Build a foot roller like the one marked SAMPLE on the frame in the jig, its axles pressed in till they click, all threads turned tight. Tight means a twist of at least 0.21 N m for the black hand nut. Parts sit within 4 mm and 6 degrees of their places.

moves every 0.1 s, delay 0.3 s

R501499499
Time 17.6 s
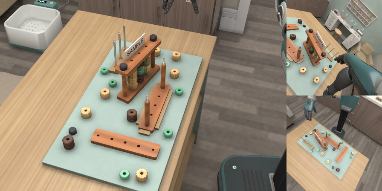C546 R533699551500600501400500505096t515488623i521606624m504606625r487607622l472604602e626641595

hold
Ri501500500r500489501l500498501
Ri502500500m501500500r500458494l502476507
Ri502500500m502500500r502437467l506446496
Rm502500500r503450448l507439468
Rl505462455
Rl501489465
Rl500500486
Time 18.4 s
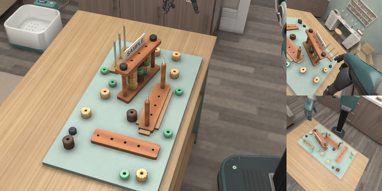C546 R533699551500600501400500505096t515488623i523605624m505606625r488562613l474576609e626641595

Rr500500495l501500495
Rl501501496 B501503501
Rl500501497 B505509504
B510519508
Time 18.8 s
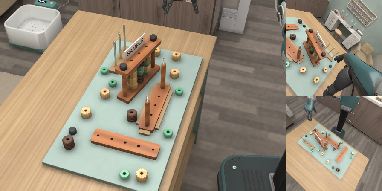C546 R533699551500600501400500505096t515488623i523606624m506606625r490540571l478538563e626641595

R499500496 B515529513
B519539517
B523547520
B526553522
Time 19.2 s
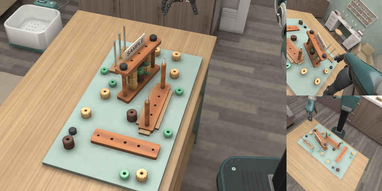C546 R530699547499600500400499504096t515488623i523606624m506606625r490540566l479539560e623641591

B528558525
B530561527
B531563527
B531564527
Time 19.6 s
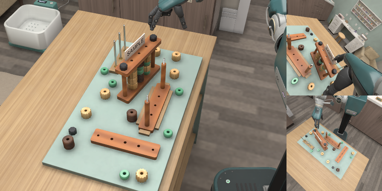C546 R517699522500600501400500499096t515488623i523606624m506606625r490540566l479539559e607641572

B530563527
B528560526
B526555523
B524548521
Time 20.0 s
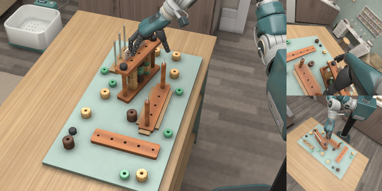C546 R500699486500600501400500491096t515488623i523606624m506606625r490540566l479539559e586641543

B521541518
B517533515
B512524510
B507514506
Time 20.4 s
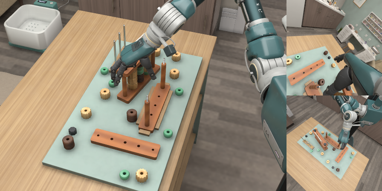C546 R488699453500600501401500484096t515488623i523606624m506606625r490540566l479539559e570642517

B503506502
hold
hold
hold
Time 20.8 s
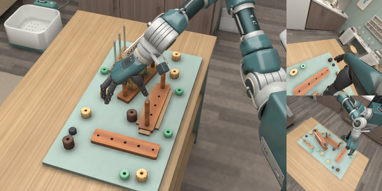C546 R483699437500600501402500481096t515488623i523606624m506606625r490540566l479539559e563642504

hold
hold
hold
hold
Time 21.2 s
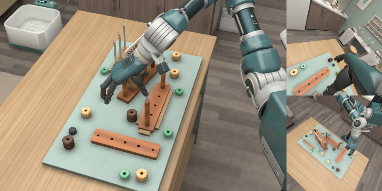C546 R483699438500600501402500481096t515488623i523606624m506606625r490540566l479539559e563641503

R501500511t500504501i500493501m500496500
R500501525500501500500t500509501i500488501m500491500
R499501540500502500500t500511501i501486501m500488500
R499501547500503500500t500513500i501488500m500488500e519542523
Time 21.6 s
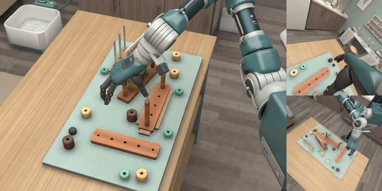C546 R483699437500600501402500481096t515488623i523606624m506606625r490540566l479539559e563641503

R499502551501503500500t500512500i500489500m500488500e521541520
R499503552501503500500t500512500i500489500m500488500e523528513
R499503553501503500500t500514500i500489500m500488500e527509506
R499502554t500512500i500488500m500488500e528495501
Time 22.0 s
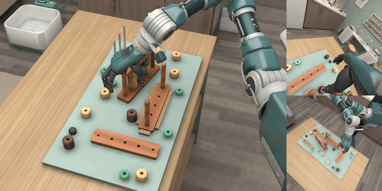C546 R482700452500600500401500483077t515500624i524590626m506594625r490540566l479539559e569655511

R499501555501503500500t500510500i500488500m500488500e524492499
R499501555501503500500t500509500i500494500m500488500
R498502555501503500500t500509500i500494500m500495500
R498502554501503500500t500503500m500495500
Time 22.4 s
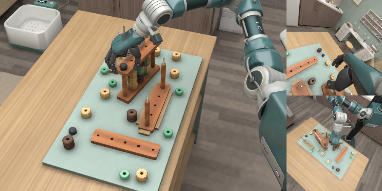C546 R481701474500600500401500487046t515516624i524576626m506579625r490540566l479539559e579660515

R498502554501503500500t500503500m500497500
R499502554501503501500i500498499m500498499
R499503554t500508499i499496499m500496499r500501498l500500499
R499502554501503500500t500501500i500499500m500499500r500501500l501500500
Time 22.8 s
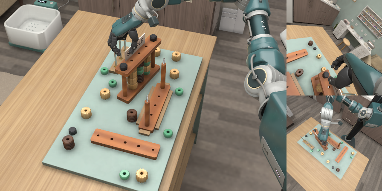C546 R480702498500600500400500491027t515526624i524567626m506568625r490540566l479539559e585660515

R498502554500503500500t500504499i500498500m500497500r500500499
R498503553500503500500t500498500i500502500m500501500r500500501l500500501
R498503554501503500500i500502500m500501500
R499503554501503500500
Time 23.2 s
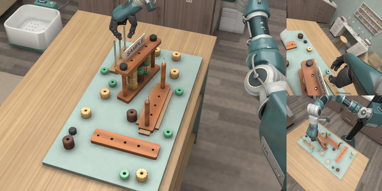C546 R480703521500600500400500494018t515530624i523563625m506564625r490540565l479539559e585663515

R499505553501503500500
R499510551501503500500
R499518543
R500525533500502500500
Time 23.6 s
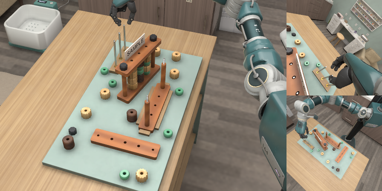C546 R478705544500600500400500499021t515528624i524565625m506565625r490540566l478539560e578670517

R501528520501502500500
R502525509501502500500
R503514502
hold
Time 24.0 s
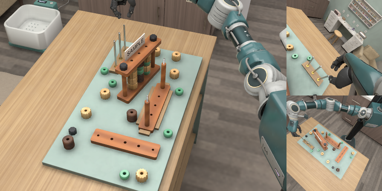C546 R477711562500600500400500501022t515528624i524565625m506565625r490540566l478539560e565681516

hold
hold
hold
R501508496t500502500i500498500m500498500
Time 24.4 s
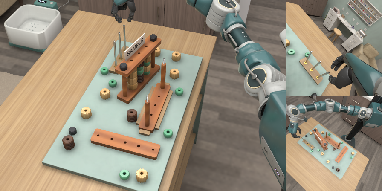C546 R477718565500600500400500503022t515528624i524565625m506565625r490540566l478539560e565681516

R500517495t500504500i500496500m500496500
R501521495i500496500m500496500
R501519497t500504500i500496500m500496500
R502515498t500503500i500496500m500496500
R502511498t500503500i500496500m500496500
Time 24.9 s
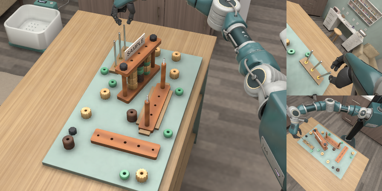C546 R477722565500600500400500503018t515530624i524564625m506563625r490540566l478539560e566681516

R502506498t500503500i500495500m500496500
Rt500503500i500495500m500496500
Rt500503500i500495500m500496500
Rt500504500i500495500m500496500
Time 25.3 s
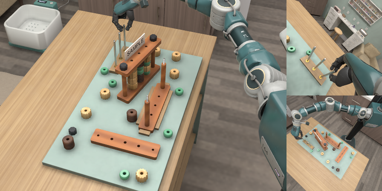C546 R477729564500600500400500503009t515534624i524558625m506558625r490540566l478539560e567680516

Rm500496500
Rt500501499i499499499m500500499
Rt500503499i499498499m500499499r500500498l501500498
Rt500505499i499497499m500498499r500500497l501500497
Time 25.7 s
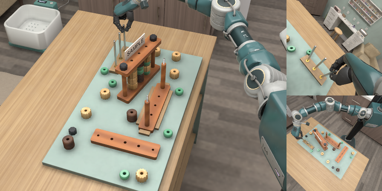C546 R477730564500600500400500503001t515537624i524553626m506554625r490540566l478539560e567680516

hold
Rr500500497l500500498
Rl500501498
Rr500501498
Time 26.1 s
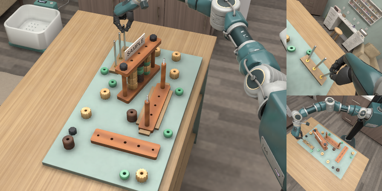C546 R477730564500600500400500503000t515538624i524552626m506553625r490540564l479539558e566680516

R503499498
R504498497
hold
hold
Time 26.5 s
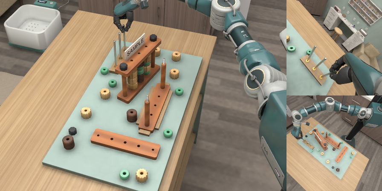C546 R477729564500600500400500503000t515538625i524552626m506552625r490541561l479540555e566680516

hold
R501492498
R501485498
R502478498500499500500
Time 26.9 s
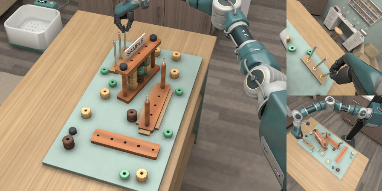C546 R477729564500600500400500503000t515538625i524552626m506553625r490541561l479540555e567679516

R503474497500498500500
R503469497500497500500
R503466496500497500500
R503467495500497500500
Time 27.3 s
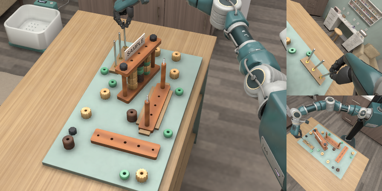C546 R477723564500600500400500502000t515538625i524552626m506553625r490541561l479540555e567679516

R504469494500497500500e475518493
R505468493500497500500e473513492
R506463489500497499500
R508456486501496499500
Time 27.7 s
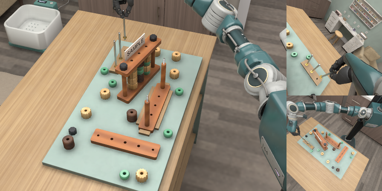C546 R477709563500600500400500498000t515538625i524552626m506552625r490541561l479540555e562684516

R510452480501495500500
R513452476500495500500
R516457470500495500500
R519462464500495500500
